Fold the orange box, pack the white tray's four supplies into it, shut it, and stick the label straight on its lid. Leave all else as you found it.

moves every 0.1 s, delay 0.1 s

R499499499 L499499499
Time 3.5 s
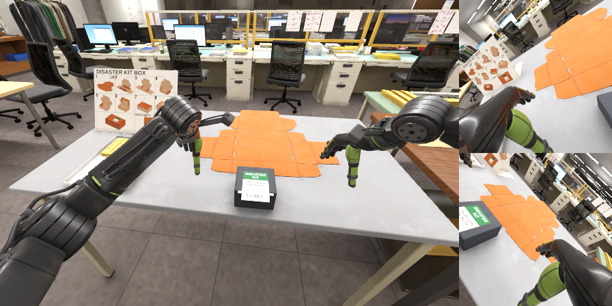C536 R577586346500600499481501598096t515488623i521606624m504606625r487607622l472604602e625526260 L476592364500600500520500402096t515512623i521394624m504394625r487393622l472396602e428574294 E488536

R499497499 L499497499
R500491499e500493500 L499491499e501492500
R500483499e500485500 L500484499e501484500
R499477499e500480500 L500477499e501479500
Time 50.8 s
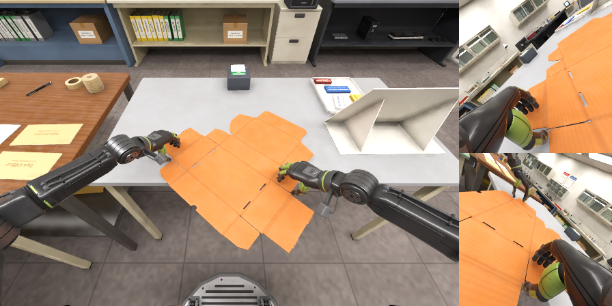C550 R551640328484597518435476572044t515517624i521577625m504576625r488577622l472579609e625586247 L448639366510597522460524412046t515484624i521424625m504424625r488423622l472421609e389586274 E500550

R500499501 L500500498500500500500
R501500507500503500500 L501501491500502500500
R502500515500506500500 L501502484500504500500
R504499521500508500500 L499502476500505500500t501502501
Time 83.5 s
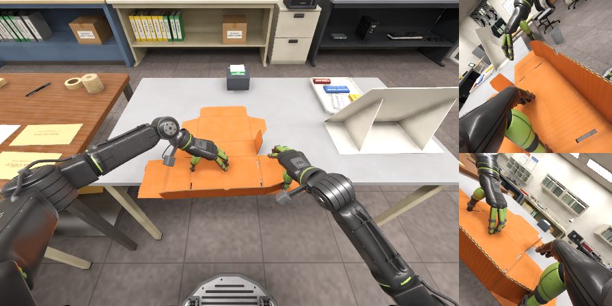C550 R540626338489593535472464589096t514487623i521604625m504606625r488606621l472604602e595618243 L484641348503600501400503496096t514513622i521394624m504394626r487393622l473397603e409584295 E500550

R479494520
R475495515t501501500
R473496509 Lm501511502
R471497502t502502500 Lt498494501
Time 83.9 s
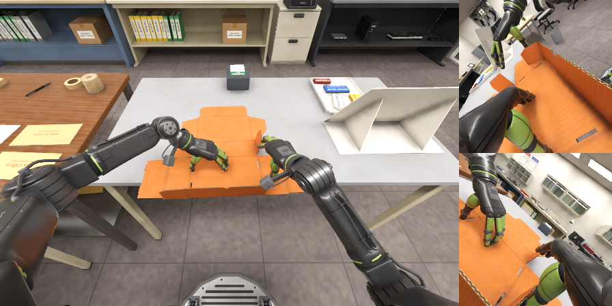C550 R530624344489593535472464589096t514487622i521604625m504606625r488606621l472604602e585621253 L484641348503600501400503496096t515513622i521394624m504394626r487393622l473397603e409584295 E500550

R471499495t502502501
R474500489
R479501485t502501500
R483503483t503502500
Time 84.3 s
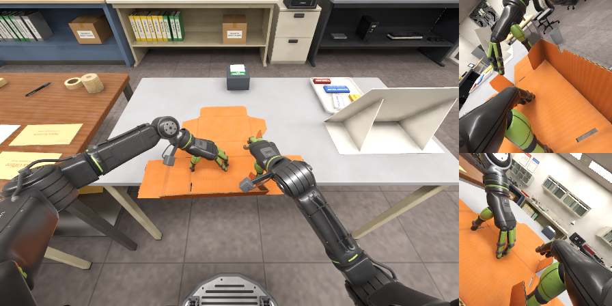C550 R519624340489593535472463589096t514489623i521604625m504606625r488606621l472604602e577624252 L484641348503600501400503496096t515513622i521394624m504394625r487393622l473397603e410584295 E500550

R487505484
R491505487t503501500
R496503492t502501500
R499501498
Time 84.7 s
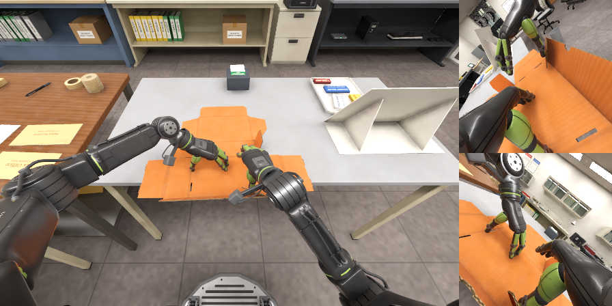C550 R515625335489593535472463589096t516492623i521604625m504606625r488606621l472604602e575625249 L484641348503600501400503496096t515513622i521394624m504394625r487393622l473397603e410584295 E500550

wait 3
Rt500499500
hold
R500501502 Lm500511501
Rt499500500
hold
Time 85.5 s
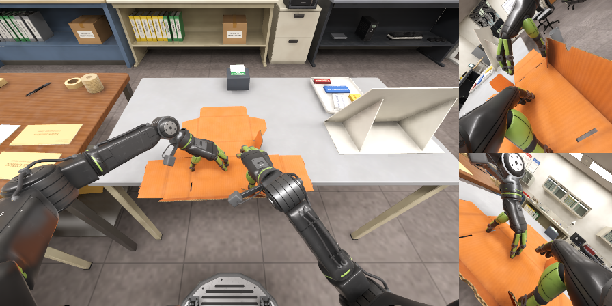C550 R515626335489593535472463589096t516492623i521604625m504606625r488606621l472604602e574625248 L484641348503600501400503496096t515513622i521394624m504394625r487393622l473397603e410584295 E500550

hold
hold
Lm501511502
hold
hold
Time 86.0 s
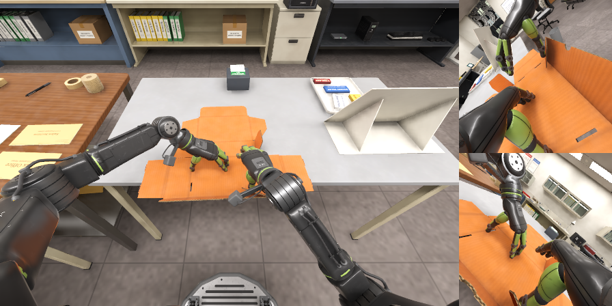C550 R515626335489593535472463589096t515493623i521604625m504606625r488606621l472604602e574625248 L484641348503600501400503496096t515513622i521394624m504394625r487393622l473397603e410584295 E500550

hold
Lm501511503
hold
hold
Rt501499500
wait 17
Lm501511502
hold
hold
hold
hold
hold
hold
Rt501499500
hold
hold
hold
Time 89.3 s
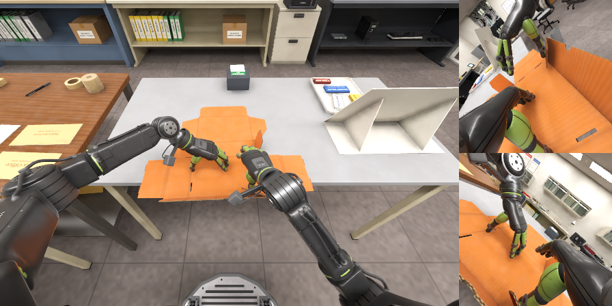C550 R515626335489593535472463589096t516493624i521604625m504606625r488606621l472604602e574625248 L484641348503600501400503496096t515513622i521394624m504394625r487393622l473397603e410584295 E500550

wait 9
R501499502
R509491510500501501500
R518482518501501501500
R524477514t500497499
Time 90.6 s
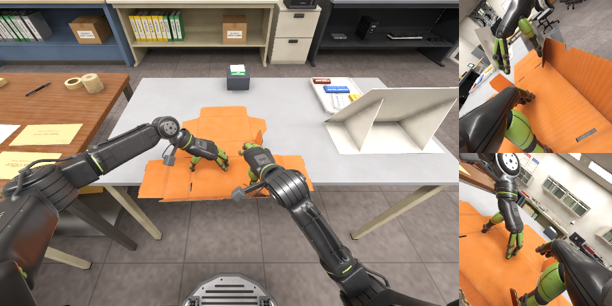C550 R519622339489593536473462589096t516493624i521604625m504606625r488606621l472604602e577624252 L484641348503600501400503496096t515513622i521394624m504394625r487393622l473397603e410584295 E500550

R527475506t499496499
R527474500504502501500
R528475496507504502500t499498500
R540489492508504502500t500499500
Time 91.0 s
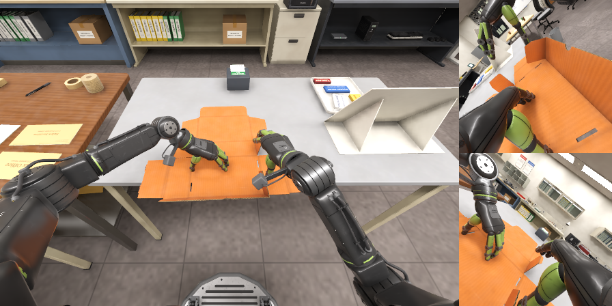C550 R531611339488590541476457587096t515488623i521604625m504606625r488606621l472604602e585621252 L484641348503600501400503496096t515513622i521394624m504394625r487393622l473397603e410584295 E500550

R553506489509505502500e542490449
R556518484511506503500e537489429
R551526480514507503500
R542535476517509502500 Lm500510502
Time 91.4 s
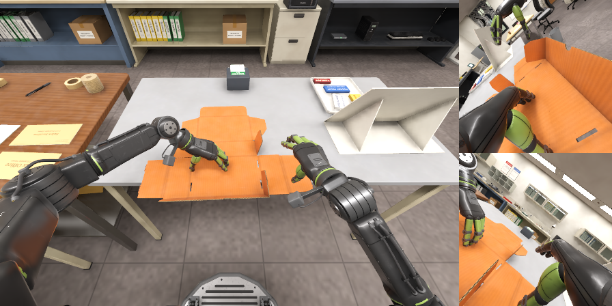C550 R553616333489582557486442580096t515488623i521604625m504606625r488607621l472604602e598617224 L484641348503600501400503496096t515513622i521394624m504394625r487393622l473397603e409584295 E500550

R533545474519510502500
R521555480516509501500
R510558492511508501500
R502539513506505500500
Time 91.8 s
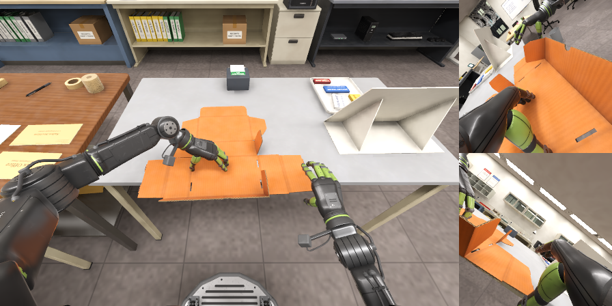C550 R564637326496566575497424565096t515488623i521604625m504606625r488607621l472604602e576619200 L484641348503600502400503496096t514513622i521394624m503394625r487393622l473397603e410584295 E500550

R498512528502502500500
R499488527
R501474517
R498466508499499500500
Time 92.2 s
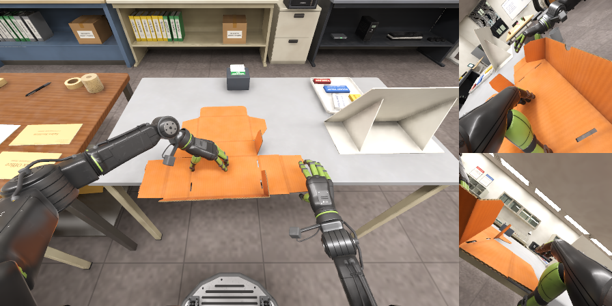C550 R564635335497564577498423564096t515488623i521604625m504606625r488607621l472604602e575623208 L484641348503600501400503496096t515513622i521394624m504394625r487393622l473397603e410584295 E500550

R495462504499498500500
R490462503498496500500 Lm501510502
R485464504497493500500 Lt499495501
R479466506495491499500t499502501
